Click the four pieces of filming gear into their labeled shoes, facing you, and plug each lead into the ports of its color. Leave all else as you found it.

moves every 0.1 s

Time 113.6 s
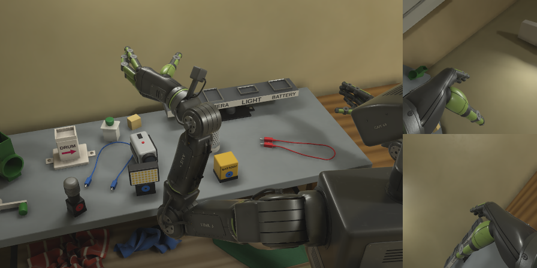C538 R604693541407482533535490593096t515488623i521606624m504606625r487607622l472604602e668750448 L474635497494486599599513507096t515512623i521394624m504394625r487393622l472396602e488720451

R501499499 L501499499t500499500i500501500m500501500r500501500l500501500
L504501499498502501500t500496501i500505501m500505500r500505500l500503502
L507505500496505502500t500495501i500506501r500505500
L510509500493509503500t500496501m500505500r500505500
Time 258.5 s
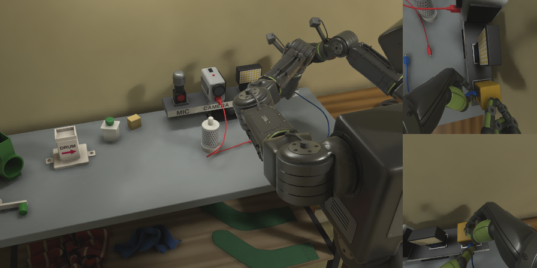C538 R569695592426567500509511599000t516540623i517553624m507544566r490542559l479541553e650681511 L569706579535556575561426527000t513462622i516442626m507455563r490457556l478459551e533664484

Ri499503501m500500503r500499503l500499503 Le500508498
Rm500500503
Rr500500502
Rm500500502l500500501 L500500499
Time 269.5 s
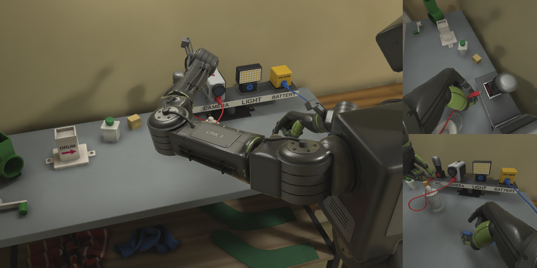C538 R557719525439578488476496597021t515521624i515572625m506544574r490540566l478539560e664707488 L488706550518584551591465525003t517468625i516445626m506455565r490457558l478458553e486659456

L503498500t499492498l501501500
R502499500
hold
hold
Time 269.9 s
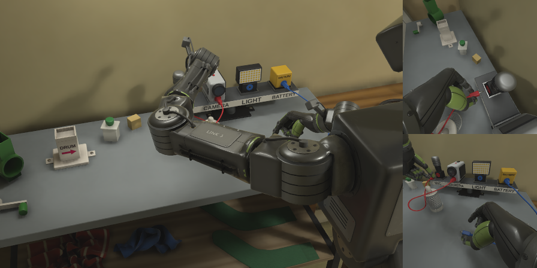C538 R557719526439578488476496597021t515521624i515572625m506544574r490540566l478539560e664707488 L488706550518584551591465525003t516468625i516445626m506455565r490457558l479459553e486659457

hold
L499498505500498500500
L498498511501497500500
L499498512
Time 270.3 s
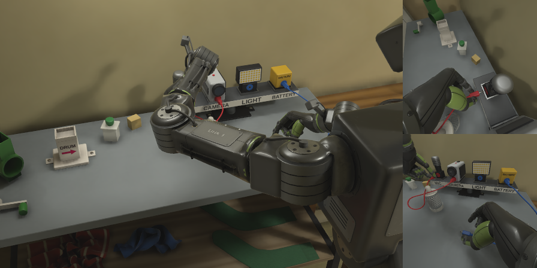C538 R557720526439578488476496597021t515521624i515572625m506544574r490540566l478539560e664707488 L487706552517584551590465526003t516468625i516445626m506455565r490457558l479459553e487659459

L499499509500499501500
L500499505
Lt502491497i501509497
L501499501501500500500t504490497i502511497r500500499
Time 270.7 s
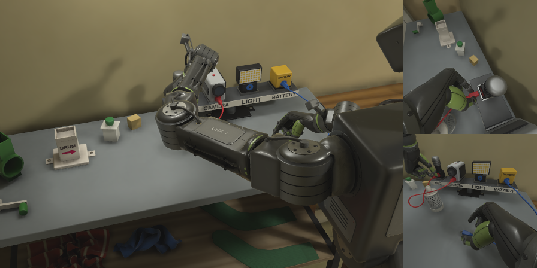C538 R557719525439578488476496597021t515521624i515572625m506544574r490540566l478539560e664707488 L487706555516584551590466527002t514467625i516445626m506455565r490457558l479459553e490659461

L501499501t504489497i502512496m500500499l500499499
Lt504485495i503517493
L503498502t505475490i506527487m500501500
L504498503t506464482i508537478
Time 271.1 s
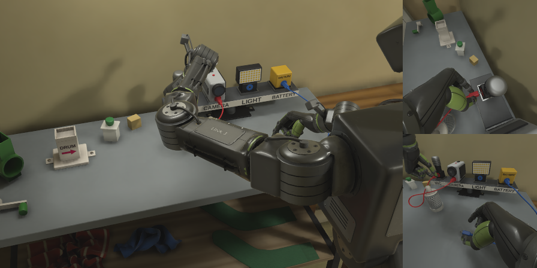C538 R557719525439578488476496597021t515521624i515572625m506544574r490540566l478539560e664707488 L487706555516584552590466527001t515467624i516445626m506455564r490458557l478458552e490659461

L504498504t506464482m500500499
L503498506r499499499
L503498508l500500499
L503499508
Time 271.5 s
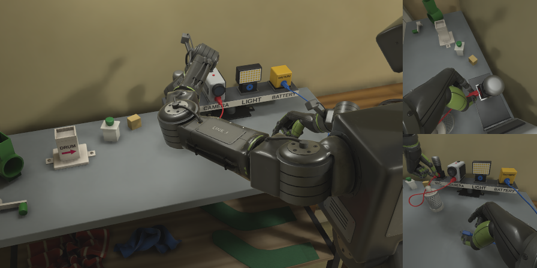C538 R557719525439578488476496597021t515521624i515572625m506544574r490540566l478539560e664707488 L487706556516584551590466528000t515465624i516445626m506455563r490457557l478458551e491659463

L503498509
L503498511
R501499501 L503498513
L503498514t506466483i509539477
